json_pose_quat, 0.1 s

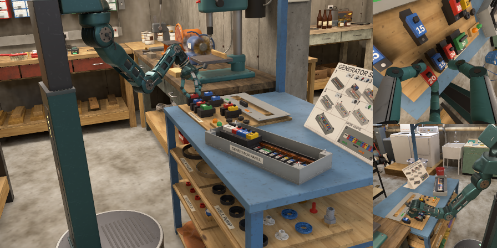R 550 57 91, -9 -58 -81, -92 -26 29, 51, tips 0 -30 152, 34 20 153, -27 16 154. Base. Camera -310 -1545 576, 42 84 -34, 88 -47 -6
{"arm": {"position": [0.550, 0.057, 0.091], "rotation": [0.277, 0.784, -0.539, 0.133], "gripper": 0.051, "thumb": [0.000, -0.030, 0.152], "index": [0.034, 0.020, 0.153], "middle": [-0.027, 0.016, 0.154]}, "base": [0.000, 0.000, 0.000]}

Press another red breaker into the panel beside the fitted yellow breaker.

{"arm": {"position": [0.550, 0.055, 0.146], "rotation": [0.267, 0.782, -0.544, 0.146], "gripper": 0.036, "thumb": [0.000, -0.018, 0.148], "index": [0.034, 0.020, 0.152], "middle": [-0.012, 0.007, 0.148]}}
